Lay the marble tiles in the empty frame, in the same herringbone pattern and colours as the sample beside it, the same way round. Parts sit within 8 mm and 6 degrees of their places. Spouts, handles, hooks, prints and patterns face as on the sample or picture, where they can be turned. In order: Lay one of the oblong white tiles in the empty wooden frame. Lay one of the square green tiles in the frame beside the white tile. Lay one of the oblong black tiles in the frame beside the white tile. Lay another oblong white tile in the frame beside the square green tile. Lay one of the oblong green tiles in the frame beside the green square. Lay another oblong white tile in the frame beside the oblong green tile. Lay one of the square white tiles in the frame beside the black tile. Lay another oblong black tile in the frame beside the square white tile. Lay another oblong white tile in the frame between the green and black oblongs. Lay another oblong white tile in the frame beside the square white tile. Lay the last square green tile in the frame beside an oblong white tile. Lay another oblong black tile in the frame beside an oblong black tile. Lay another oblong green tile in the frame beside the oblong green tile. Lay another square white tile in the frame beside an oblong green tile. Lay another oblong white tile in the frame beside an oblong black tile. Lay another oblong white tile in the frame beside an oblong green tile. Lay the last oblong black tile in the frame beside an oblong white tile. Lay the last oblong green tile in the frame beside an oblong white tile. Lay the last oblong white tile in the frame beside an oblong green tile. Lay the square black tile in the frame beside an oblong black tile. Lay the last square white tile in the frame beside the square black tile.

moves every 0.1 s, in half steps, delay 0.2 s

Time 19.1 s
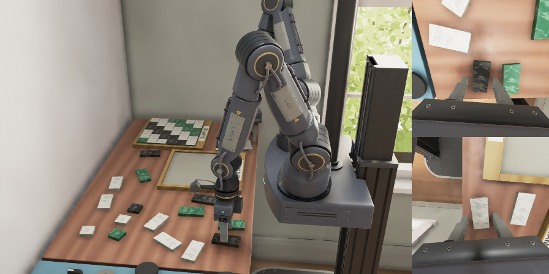C526 R536709662500600500400500496052e562578673 L511710514500600500524500597051e529576506

L502514501498500499500
L502520501
L502520501
L503514499
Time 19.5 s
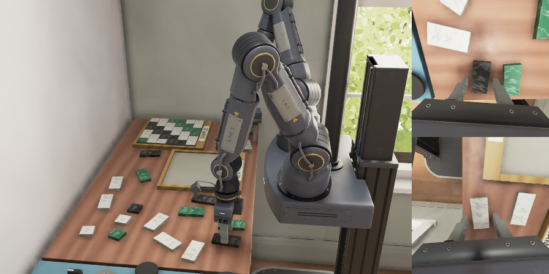C526 R536709662500600500400500496052e562578673 L511713515500600500524500597051e525577508

L501508498502500501479
hold
L500500500500500500500
L502500501
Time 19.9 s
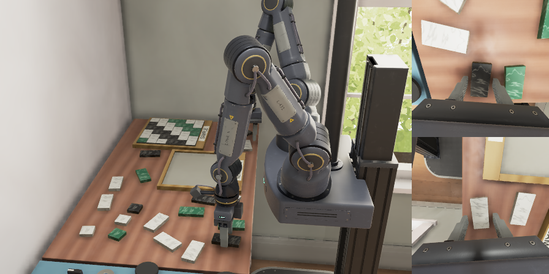C526 R536709662500600500400500496052e562578673 L511715514500600500524500597051e523579508

hold
hold
L503498499
L503482499
L502464501500502500500
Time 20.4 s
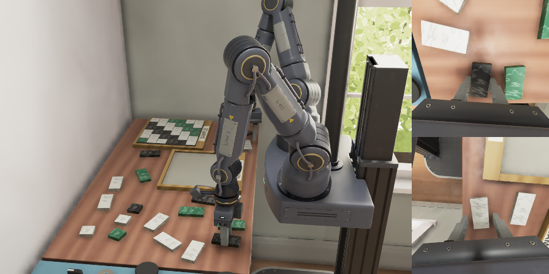C526 R536709662500600500400500496052e562578673 L511715515500600500524500597039e522579509

L500452507500510500500
L499452518500522500500
L494462534500540500500
L492474549500556500500
